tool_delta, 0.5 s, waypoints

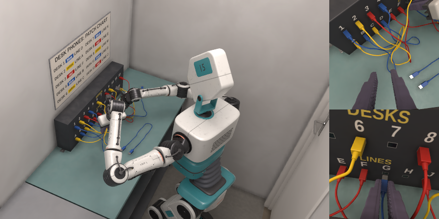R -184 1407 1541, -63 73 25, 37 -1 93, 13. L -150 1258 1230, -23 91 34, 82 0 57, 28. Camera 1472, 8 66 75, 99 -12 0

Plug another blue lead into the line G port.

R510500507500500500487 L500500500
